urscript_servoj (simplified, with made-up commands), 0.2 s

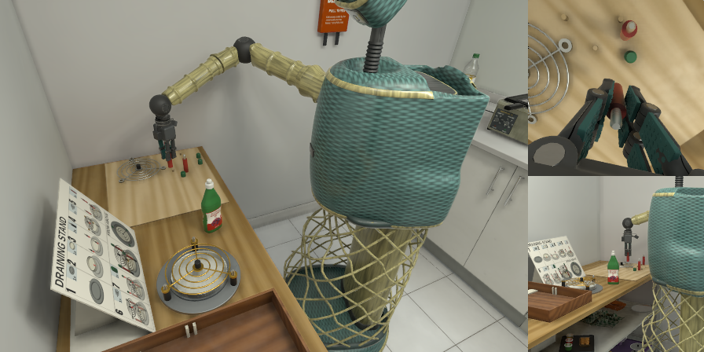R joints 107 50 58 99 -81 -70 -5, 768 -315 143, 0 -1 -100, -75 66 0, 17. Torso joints 654. Base. Camera 443 948 845, -7 -84 -55, -100 7 2
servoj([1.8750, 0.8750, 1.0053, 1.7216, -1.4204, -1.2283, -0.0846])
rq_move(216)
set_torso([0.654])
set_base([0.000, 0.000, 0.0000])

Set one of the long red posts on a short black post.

servoj([1.8704, 0.8123, 1.0287, 1.7446, -1.4121, -1.2283, -0.0018])
rq_move(255)
set_base([0.000, 0.000, -0.0003])
